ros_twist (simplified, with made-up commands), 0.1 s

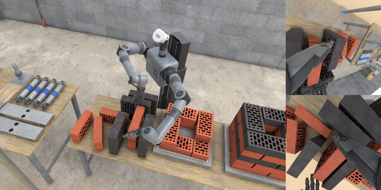R 445 293 305, 60 66 -46, -31 -34 -89, 30, tips 58 103 74, 33 142 97, 6 156 97, -22 148 92. L 578 430 334, 20 -98 4, -17 0 98, 28, tips 58 -103 74, 33 -142 96, 6 -153 101, -23 -152 85. Base. Camera 892 1165 1455, -35 -60 -72, -89 46 5

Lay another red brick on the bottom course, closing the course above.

right_twist: {linear: {x: 0.001, y: 0.000, z: 0.083}, angular: {x: 0.00, y: 0.00, z: 0.00}}
right_gripper: {position: 0.015}
right_thumb: {thumb_x: 0.000, thumb_y: 0.000, thumb_z: 0.000}
right_index: {index_x: 0.000, index_y: 0.000, index_z: 0.000}
right_middle: {middle_x: 0.000, middle_y: -0.011, middle_z: 0.007}
right_ring: {ring_x: 0.000, ring_y: -0.010, ring_z: 0.007}
left_twist: {linear: {x: 0.001, y: 0.003, z: 0.082}, angular: {x: 0.00, y: 0.00, z: 0.00}}
left_gripper: {position: 0.028}
left_thumb: {thumb_x: 0.000, thumb_y: 0.000, thumb_z: 0.000}
left_index: {index_x: 0.000, index_y: 0.000, index_z: 0.000}
left_middle: {middle_x: 0.000, middle_y: 0.000, middle_z: 0.000}
left_ring: {ring_x: 0.000, ring_y: 0.000, ring_z: 0.000}
cmd_vel: {linear: {x: 0.000, y: 0.000}, angular: {z: 0.00}}
